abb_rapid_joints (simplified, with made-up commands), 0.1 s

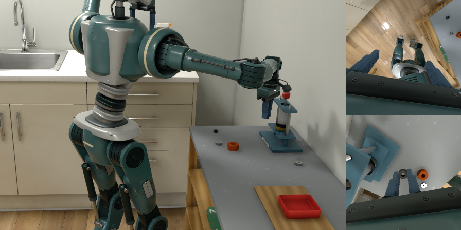R joints 74 73 -81 96 -95 84 -73, 437 -424 980, 0 0 -100, -99 -10 0, 19. L joints 131 41 -82 123 -45 100 -92, 259 126 1270, 0 0 -100, 0 -100 0, 110. Torso joints 472. Base. Camera -1093 -1340 1626, 68 64 -36, 69 -72 4
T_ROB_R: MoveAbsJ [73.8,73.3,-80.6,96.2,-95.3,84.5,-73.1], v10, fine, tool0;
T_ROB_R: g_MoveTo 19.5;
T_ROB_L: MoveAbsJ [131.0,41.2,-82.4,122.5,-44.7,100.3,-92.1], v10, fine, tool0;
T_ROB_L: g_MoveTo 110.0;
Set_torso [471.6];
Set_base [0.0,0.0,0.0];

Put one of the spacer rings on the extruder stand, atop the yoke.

T_ROB_R: MoveAbsJ [78.0,70.0,-78.2,87.7,-94.2,90.5,-84.5], v400, fine, tool0;
T_ROB_R: g_MoveTo 0.4;
